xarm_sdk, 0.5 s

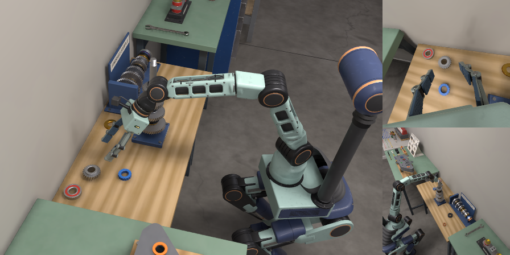R 711 28 119, 57 8 -82, 14 -99 0, 77. Base. Camera 639 1014 1136, -15 -72 -68, -99 12 9
arm.set_servo_cartesian([710.9, 28.0, 118.9, 179.9, -35.2, 8.4])
arm.set_gripper_position(476)
base.move(0.0, 0.0, 0.0)

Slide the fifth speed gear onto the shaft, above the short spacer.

arm.set_servo_cartesian([768.7, 46.3, 72.9, 180.1, -36.0, 13.6])
base.move(0.1, -0.1, 0.0)
